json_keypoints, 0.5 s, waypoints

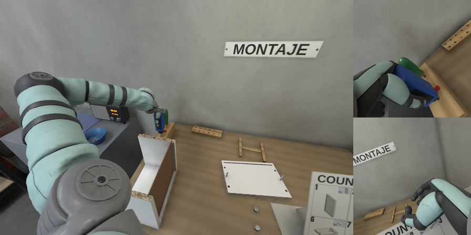R 524 -115 320, -1 91 -42, 100 1 0, 8, tips 15 25 91, 15 54 91, 5 37 62. L 400 561 170, 0 0 -100, -82 -58 0, 43, tips 13 -13 105, 17 -73 107, 3 -64 105. Base. Head 47 32. Camera 81 66 590, 55 62 -57, 73 -68 -4
{"right": {"points": [525.5, -223.7, 370.7, 510.3, -115.2, 319.8, 538.0, -114.9, 319.8], "thumb": [15.1, 25.0, 90.9], "index": [14.7, 53.7, 91.4], "middle": [5.5, 36.8, 62.3]}, "left": {"points": [400.2, 561.0, 290.3, 374.4, 542.6, 170.3, 426.0, 579.1, 170.3], "thumb": [13.3, -12.8, 105.2], "index": [17.1, -73.0, 106.5], "middle": [3.3, -64.3, 105.1]}, "base": [0.0, 0.0, 0.000], "head": [0.820, 0.566]}

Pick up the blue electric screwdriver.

{"right": {"points": [525.2, -223.5, 371.1, 510.3, -115.2, 319.8, 538.1, -114.9, 319.8], "thumb": [14.1, 24.0, 89.9], "index": [14.7, 54.7, 91.4], "middle": [5.5, 36.9, 61.6]}, "left": {"points": [400.4, 560.8, 289.8, 383.3, 548.3, 169.8, 417.5, 573.3, 169.8], "thumb": [13.3, -26.8, 102.1], "index": [17.1, -63.4, 105.3], "middle": [4.2, -46.1, 100.1]}}
